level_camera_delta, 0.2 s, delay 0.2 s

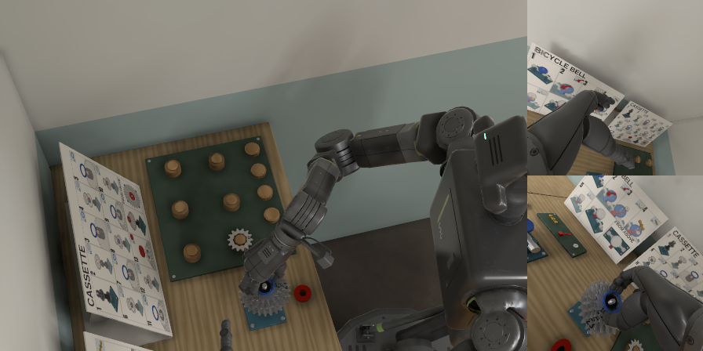R 26 1565 678, 1 100 -3, -83 -1 -55, 41, tips 15 19 125, 24 74 125, 6 75 125, -10 41 63, -21 40 57. L -93 1288 443, -35 34 87, 79 -39 47, 96, tips 15 12 123, 21 -106 124, 4 -106 125, -13 -107 122, -28 -104 102. Base. Camera 1703, 1 85 52, 100 -1 0

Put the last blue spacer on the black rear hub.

R499501500503500500485t500503500i500498500m500499500r500500500l500500500 L500500500500500500500 B500500500
